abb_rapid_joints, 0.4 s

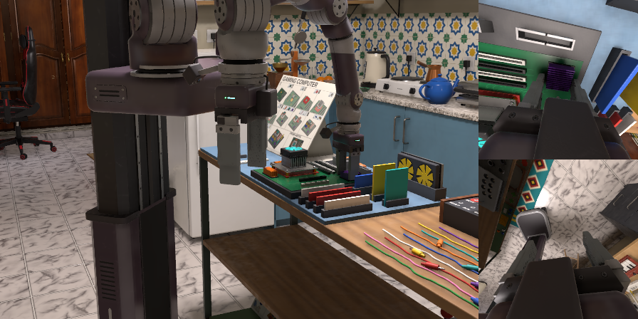R joints 39 0 53 101 0 27 -39, 291 -377 296, 0 0 -100, 0 -100 0, 94. L joints 62 63 36 66 1 14 -17, 249 537 52, 0 0 -100, 71 -71 0, 54. Torso joints 914. Base. Camera 608 -1157 512, -37 90 -24, 92 38 -1
T_ROB_R: MoveAbsJ [39.4,-0.5,52.9,100.8,0.0,26.9,-39.4], vmax, fine, tool0;
T_ROB_R: g_MoveTo 94.0;
T_ROB_L: MoveAbsJ [61.6,63.2,35.9,66.4,0.5,14.4,-16.9], vmax, fine, tool0;
T_ROB_L: g_MoveTo 54.0;
Set_torso [914.1];
Set_base [0.0,0.0,0.0];

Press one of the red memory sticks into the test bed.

T_ROB_R: MoveAbsJ [39.4,-0.4,52.9,100.8,0.0,26.9,-39.5], vmax, fine, tool0;
T_ROB_L: MoveAbsJ [61.4,59.9,36.6,68.9,0.4,14.4,-16.7], vmax, fine, tool0;
